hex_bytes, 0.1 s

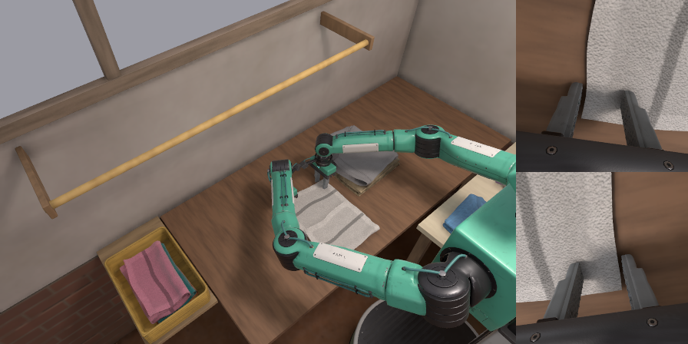R 220 1243 990, 1 99 -10, -57 9 82, 40. L 65 1242 883, 10 99 -4, 61 -10 -78, 40. Base. Camera 1258, -3 76 65, 100 4 0

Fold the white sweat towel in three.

8017EF803800800800B677FF8118007FE80B800B14800800800
